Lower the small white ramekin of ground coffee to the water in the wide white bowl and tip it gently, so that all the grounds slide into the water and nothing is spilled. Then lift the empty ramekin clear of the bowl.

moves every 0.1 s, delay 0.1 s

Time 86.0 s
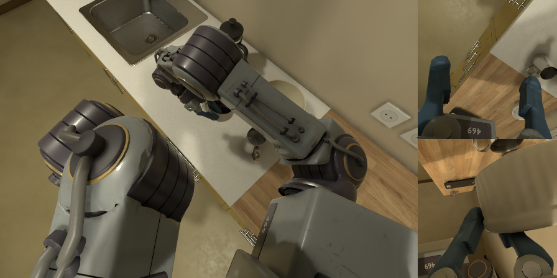C569 R513640316573556461546501589004e505564298 L478594261500600500547500588072e486536201

B463499439
R501500500 B459499431
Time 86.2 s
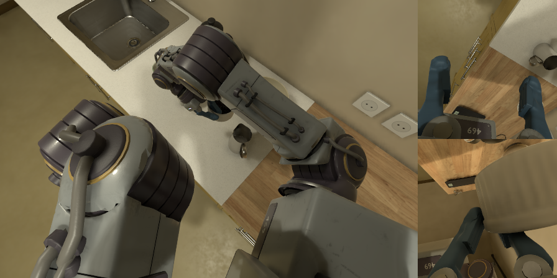C569 R514635324573556461547500588004e506559305 L479589269500600500548500588072e486530208

B456499426
B453499423
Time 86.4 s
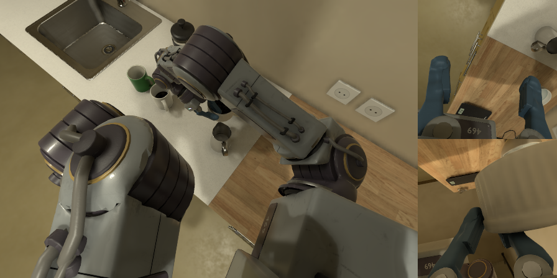C568 R519638325572556460548501587004e511561306 L483591270500600500549500587072e490533209

R500500500501500499500 B453499422
B455499424
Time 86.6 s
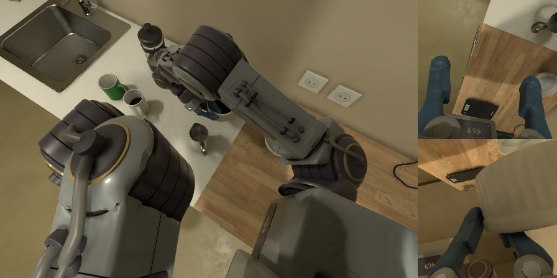C569 R518640321572556459549500587004e509563303 L481593267500600500550500587072e488535206

B458500429
B462500437
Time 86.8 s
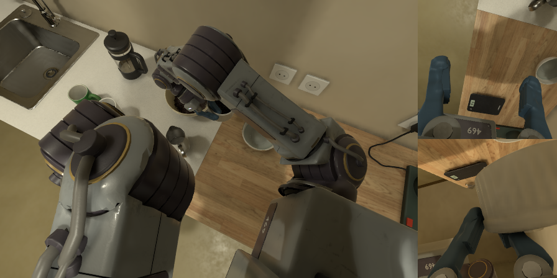C569 R517638321572556460549500587004e508561302 L480591267500600500550500587072e487533206

B467499446
B474499457
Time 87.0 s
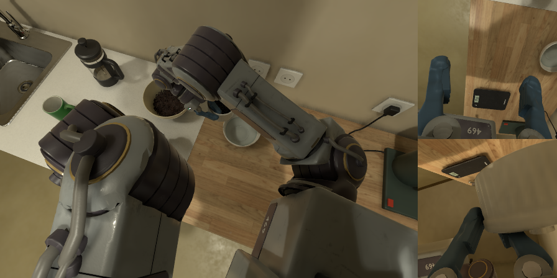C569 R514638322573556460548500588004e506562303 L479592267500600500549500587072e486533206

B482499469
B490499482
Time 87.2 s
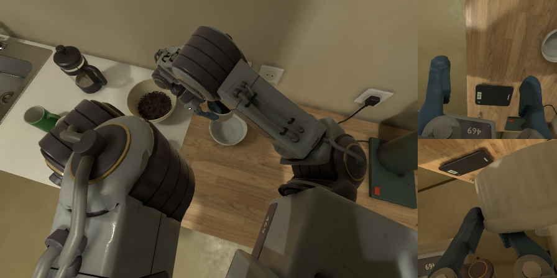C568 R510641323574556463544500590004e502564304 L476594267500600500545500589072e485535207

hold
hold
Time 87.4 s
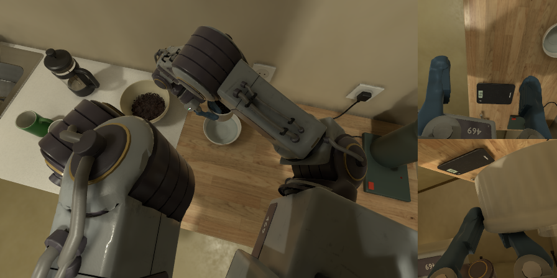C569 R508637322575556464544500590004e500560303 L475590265500600500545500589072e485532205

hold
hold
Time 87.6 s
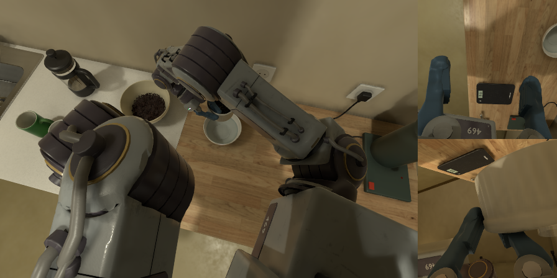C569 R507637322575556464543500590004e500560303 L475590265500600500544500590072e485532205

hold
R499499501500503500500
